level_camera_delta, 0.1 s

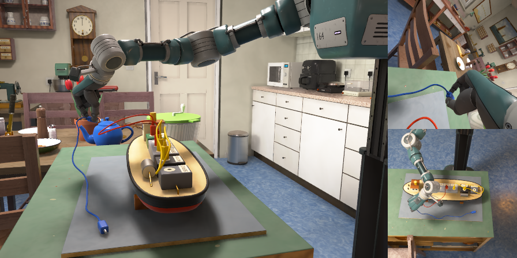R -303 146 939, 7 95 30, -87 -9 49, 3, tips 16 34 123, 16 60 124, 7 45 62, -11 43 56, -22 42 51. Camera 1136, 0 19 98, 100 0 0

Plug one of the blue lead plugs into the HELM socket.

R501467480485506513497t501510497i501490497m500500501r500500500l500500500
